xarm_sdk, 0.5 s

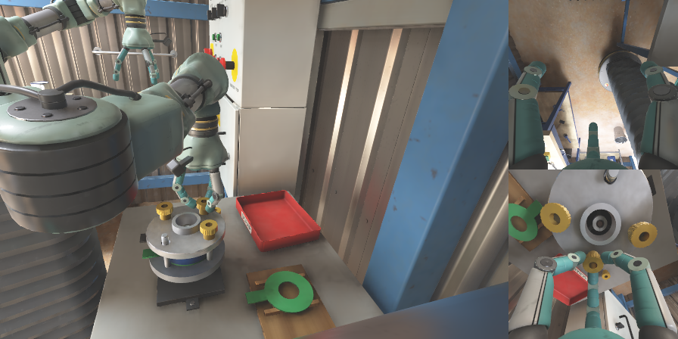R 415 -338 157, 0 0 -100, -16 99 0, 25, tips 0 -21 146, 17 11 146, -18 10 146. L 438 221 329, 0 0 -100, 21 -98 0, 142, tips 0 82 147, 71 -41 147, -71 -41 147. Base. Camera 235 -782 462, 51 74 -43, 84 -54 5
right.set_servo_cartesian([415.5, -338.3, 156.6, -180.0, -0.2, -171.0])
right.set_gripper_position(152)
right.move_thumb(0.0, -21.0, 145.9)
right.move_index(17.5, 10.9, 145.5)
right.move_middle(-18.0, 9.8, 145.8)
left.set_servo_cartesian([438.5, 220.5, 329.1, -180.0, 0.0, 12.1])
left.set_gripper_position(850)
left.move_thumb(0.0, 82.0, 146.6)
left.move_index(71.1, -41.0, 146.5)
left.move_middle(-71.1, -41.0, 146.5)
base.move(0.0, 0.0, 0.0)

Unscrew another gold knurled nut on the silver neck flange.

right.set_servo_cartesian([415.9, -338.4, 157.3, -180.1, -0.2, -91.9])
right.set_gripper_position(63)
right.move_thumb(0.0, -6.6, 139.6)
right.move_index(0.7, 0.1, 136.4)
right.move_middle(-0.3, 0.5, 136.7)
left.set_servo_cartesian([438.6, 220.7, 329.0, -180.1, 0.1, 12.1])
base.move(0.1, 0.0, 0.0)
